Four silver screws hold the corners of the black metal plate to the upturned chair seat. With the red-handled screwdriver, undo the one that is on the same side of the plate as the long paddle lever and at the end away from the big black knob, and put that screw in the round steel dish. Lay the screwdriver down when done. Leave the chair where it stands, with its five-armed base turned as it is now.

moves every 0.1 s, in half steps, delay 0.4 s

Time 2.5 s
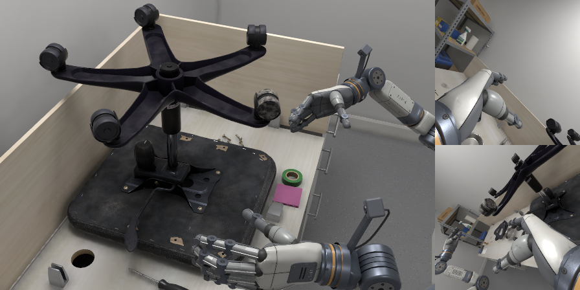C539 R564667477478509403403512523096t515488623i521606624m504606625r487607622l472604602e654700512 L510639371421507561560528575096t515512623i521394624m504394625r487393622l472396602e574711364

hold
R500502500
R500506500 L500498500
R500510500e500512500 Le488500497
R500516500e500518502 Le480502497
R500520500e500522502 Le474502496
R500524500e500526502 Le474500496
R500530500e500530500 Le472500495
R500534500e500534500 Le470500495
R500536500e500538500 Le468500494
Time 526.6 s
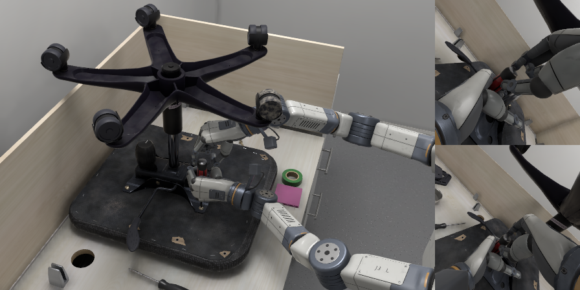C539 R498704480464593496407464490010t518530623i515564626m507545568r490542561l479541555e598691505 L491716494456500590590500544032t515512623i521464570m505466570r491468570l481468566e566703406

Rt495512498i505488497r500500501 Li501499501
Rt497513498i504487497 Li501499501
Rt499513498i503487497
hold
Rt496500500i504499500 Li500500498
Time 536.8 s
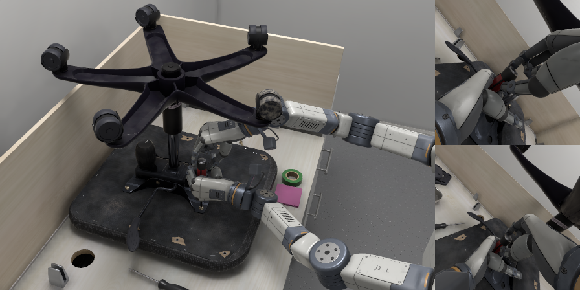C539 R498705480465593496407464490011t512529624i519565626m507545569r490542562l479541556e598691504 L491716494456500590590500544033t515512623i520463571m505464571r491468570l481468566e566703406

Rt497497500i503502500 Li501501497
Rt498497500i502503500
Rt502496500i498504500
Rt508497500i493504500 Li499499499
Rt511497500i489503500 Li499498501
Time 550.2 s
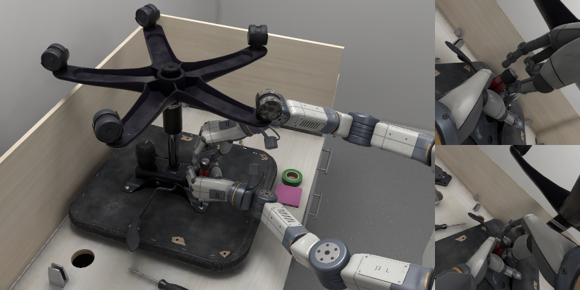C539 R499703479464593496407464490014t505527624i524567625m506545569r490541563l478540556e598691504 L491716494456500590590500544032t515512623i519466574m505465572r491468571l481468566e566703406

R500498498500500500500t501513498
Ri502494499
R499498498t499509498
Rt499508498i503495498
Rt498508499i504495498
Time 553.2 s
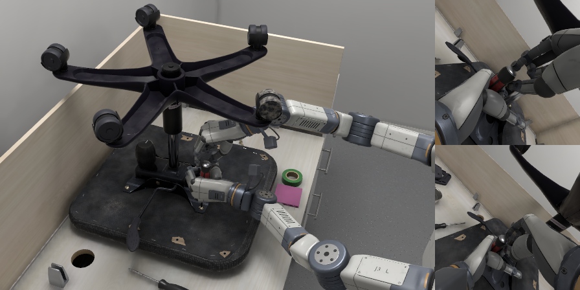C539 R499704480465593496407464490000t508539622i521556624m506545569r490541563l478540556e598691504 L491716494456500590590500544034t524515622i519466574m505465572r491468571l481468566e566703406

Rt494491501i506507501 Lt498499500
Rt498492501i502506501 Lt497500500
Rt505492500i495507500
Rt512492500i488508500 Lt498499500
Rt515493500i486506500 Lt497497501
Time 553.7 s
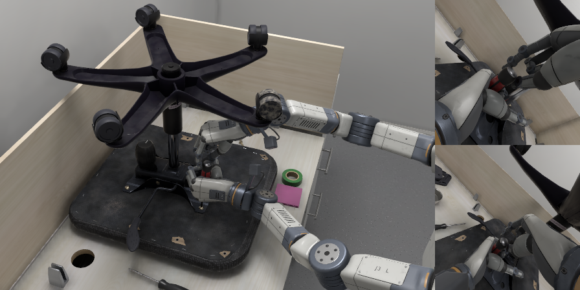C539 R498704479464593496407464490000t501537623i528557625m506545569r490541563l478540556e598691504 L491716494456500590590500544032t526512623i519466574m505465572r491468571l481468566e566703406

Rt512498500i490501500
Rt508505499i496494499 Lt503502500
Rt505512498i499489498 Lt502504499
Rt504514498i501488498 Lt498506498
Rt501512498i501491498 Lt498504499
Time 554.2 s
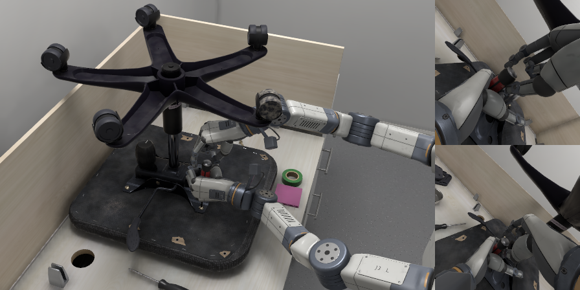C539 R499704479465593496407464490018t509524624i518569625m506545569r490541563l478540556e598691504 L491716494456500590590500544030t521511624i519466574m505465572r491468571l481468566e566703406

Ri502495499 Lt502500500
Rt499509499i503496499 Lt505498501
Rt499509499i504495499
Rt498509499i504495499
Rt498508499i504494498 Lt502500500
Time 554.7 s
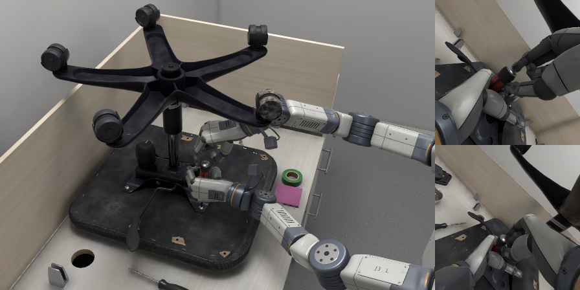C539 R499704480465594496407465490006t512531623i516558624m506545569r490541563l478540556e598691504 L491716494456500590590500544034t520515622i519466574m505465572r491468571l481468566e566703406

Rt498507499i503494498
Ri503494499 Lt500501500
Rt500504500i501494499 Lt499500500
Rt495493502i505505502 Lt499499500
Rt493491502i506507501 Lt500498501
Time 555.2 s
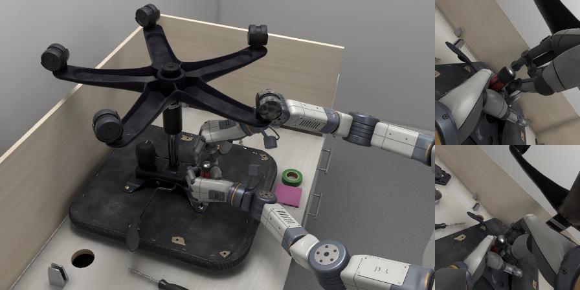C539 R498704480464593496407464490000t507540622i523555624m506545569r490541563l478540556e598691504 L491716494456500590590500544033t526513623i519466574m505465572r491468571l481468566e566703406

R500502498t495490501i505508501 Lt499498501
Rt502491500i499508500 Lt497498501
Rt510491500i491508500 Lt494498500
Rt514492500i486507500 Lt495500500
Rt513496500i488503500 Lt497501499
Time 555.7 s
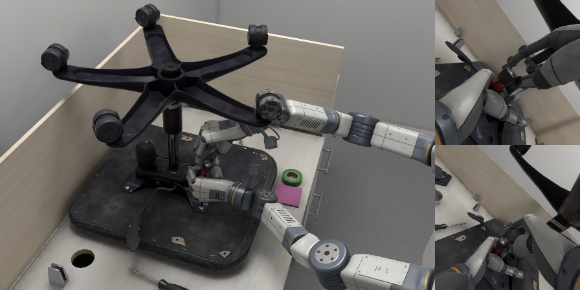C539 R498704479464593496407464490000t500537624i529557625m506545569r490541563l478540556e598691504 L491716494456500590590500544032t525513623i519466574m505465572r491468571l481468566e566703406

Rt509503499i493497499 Lt498499500
Rt506510499i498491499 Lt498497500
Rt504514498i500487498 Lt498499500
Rt501513498i501489498 Lt501498501
Ri502493498 Lt506501500
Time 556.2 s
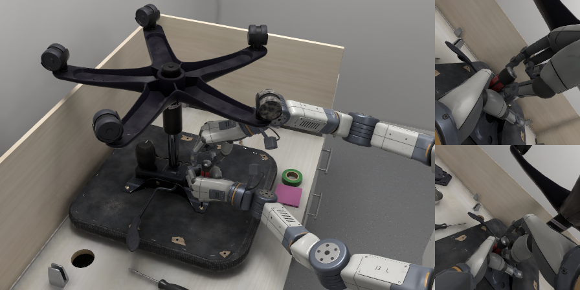C539 R499704479465593496407464490018t510524624i518568625m506545569r490541563l478540556e598691504 L491716494456500590590500544031t520512623i519466574m505465572r491468571l481468566e566703406

Rt500509498i503496498 Lt507503500
Rt500508499i504496499 Lt506503499
Rt499508499i504496499
Rt498508499i504495499 Lt501501500
Rt498508499i504494498
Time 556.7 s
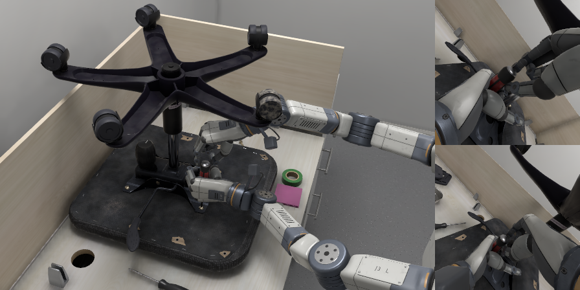C539 R499704480465593496407465490004t511532623i517557624m506545569r490541563l478540556e598691504 L491716494456500590590500544029t521510624i519466574m505465572r491468571l481468566e566703406

Rt498506500i503494499
Rt498504500i502494499 Lt498500500
Rt495494502i504504502 Lt497499500
Rt494491501i506506501 Lt496499500
Rt494491501i506507501 Lt496499500
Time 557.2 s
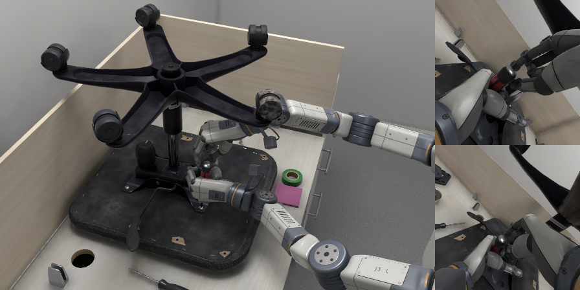C539 R498704480464593496407464490000t506541622i524555624m506545569r490541563l478540556e598691504 L491716494456500590590500544033t525514623i519466574m505465572r491468571l481468566e566703406

Rt500492500i502507500 Lt499499500
R500502500t507491500i494508500 Lt500497501
Rt513491500i487508500 Lt499496501
Rt515494500i486506500 Lt496490503
Rt511500500i491500500 Lt497490503
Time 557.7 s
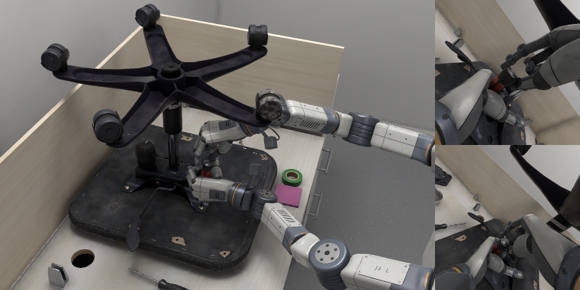C539 R499704479465593496407464490003t499534624i530559625m506545569r490541563l478540556e598691504 L491716494456500590590500544032t521513623i519466574m505465572r491468571l481468566e566703406

Rt507507499i496493499
Rt504513498i500488498 Lt496501499
Rt501513498i501487498 Lt494511496
R499498498 Lt493519493
Rt500509499i502495499 Lt496516494
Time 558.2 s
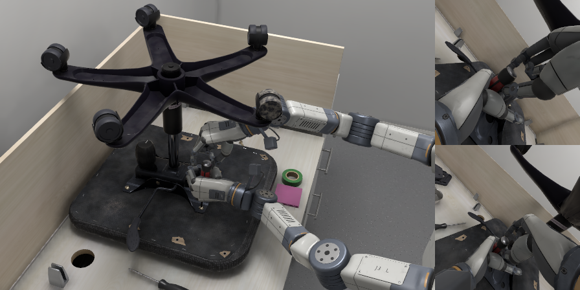C539 R499704480465593496407464490017t512524624i516568625m506545569r490541563l478540556e598691504 L491716494456500590590500544023t518503626i519466574m505465572r491468571l481468566e566703406

Rt500508498i503496498 Lt503506499
Rt499509498i504496498 Lt508497502
Rt498509499i504495499 Lt508494503
Rt498508500i504494499 Lt506495502
Rt499507500i504494499 Lt503497501
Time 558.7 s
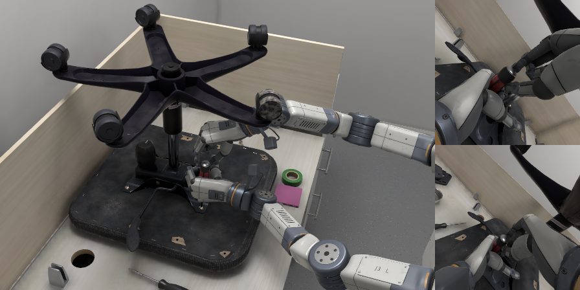C539 R499704480465593496407465490004t511532623i517557624m506545569r490541563l478540556e598691504 L491716494456500590590500544037t511518620i519466574m505465572r491468571l481468566e566703406

Ri503494499 Lt501497501
Rt496495501i505503501 Lt497497501
Rt494493501i505505501 Lt494497501
Rt494492501i506507501
Rt498493501i503506501 Lt495499499
